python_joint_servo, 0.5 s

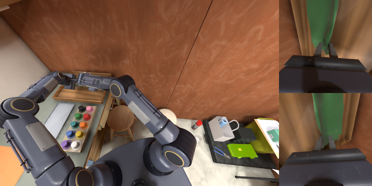R joints -31 81 5 39 -57 63 -9, 676 92 37, 48 -23 -85, 76 -37 53, 19. L joints 16 63 19 49 -23 41 -119, 752 252 37, 48 -23 -85, -76 37 -53, 22. Torso joints 468. Base. Camera 44 -24 674, 57 -21 -80, -34 -94 0
right.servo_j([-0.540, 1.422, 0.093, 0.686, -0.989, 1.095, -0.154])
right.gripper.move(0.019)
left.servo_j([0.286, 1.105, 0.329, 0.856, -0.405, 0.719, -2.082])
left.gripper.move(0.022)
torso.move(0.468)
base.move(0.000, 0.000, 0.000)

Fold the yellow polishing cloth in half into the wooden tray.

right.servo_j([-0.547, 1.409, 0.095, 0.706, -0.985, 1.100, -0.145])
right.gripper.move(0.022)
left.servo_j([0.293, 1.084, 0.328, 0.886, -0.405, 0.716, -2.079])
